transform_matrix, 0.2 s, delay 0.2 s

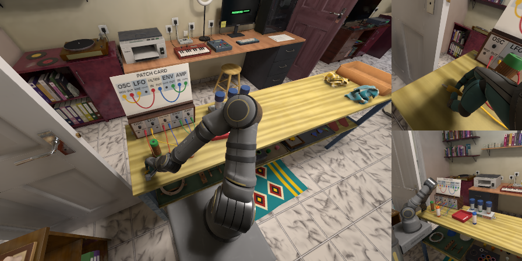R 362 233 13, -9 41 -91, 98 21 0, 2, tips 15 28 89, 15 48 91, 6 37 55. Base. Camera 11 130 669, 59 -24 -77, -37 -93 0
matrix: -0.195 0.977 -0.087 0.362 0.886 0.213 0.412 0.233 0.422 0.003 -0.907 0.013; gripper: 0.002; thumb: 0.015 0.028 0.089; index: 0.015 0.048 0.091; middle: 0.006 0.037 0.055
base: 0.000 0.000 0.000

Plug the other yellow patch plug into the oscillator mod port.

matrix: -0.195 0.977 -0.089 0.361 0.885 0.214 0.413 0.232 0.422 0.002 -0.906 0.025; gripper: 0.000; thumb: 0.015 0.031 0.088; index: 0.016 0.044 0.090; middle: 0.006 0.038 0.053
